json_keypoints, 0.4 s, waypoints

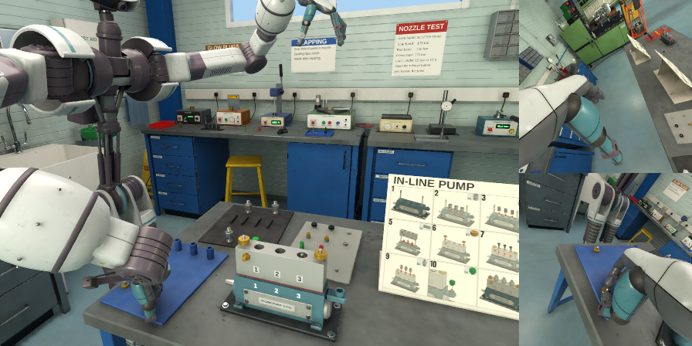R 407 -366 13, -2 2 -100, -61 79 3, 4, tips 24 40 133, 27 74 135, 9 54 82. L 637 371 631, -1 0 -100, -96 -27 1, 119, tips 21 14 152, 30 -130 154, 6 -130 154. Base. Camera 873 -817 540, -36 88 -32, 93 37 -3
{"right": {"points": [408.8, -368.3, 132.6, 414.0, -375.0, 12.3, 399.4, -356.1, 13.0], "thumb": [24.2, 39.6, 132.9], "index": [26.7, 73.9, 135.1], "middle": [8.6, 54.0, 81.9]}, "left": {"points": [638.2, 370.6, 751.5, 570.5, 351.7, 632.0, 704.2, 389.6, 631.0], "thumb": [21.5, 13.6, 151.9], "index": [29.9, -129.6, 153.6], "middle": [5.8, -130.1, 154.5]}, "base": [0.0, 0.0, 0.000]}

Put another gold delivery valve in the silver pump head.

{"right": {"points": [437.0, -356.7, 189.5, 440.8, -362.3, 69.3, 430.2, -345.3, 69.9], "thumb": [24.6, 44.7, 130.8], "index": [28.0, 68.1, 132.9], "middle": [8.6, 55.1, 78.6]}, "left": {"points": [638.4, 370.6, 751.3, 570.7, 351.7, 631.8, 704.4, 389.6, 630.8]}, "base": [-0.1, 0.0, 0.000]}
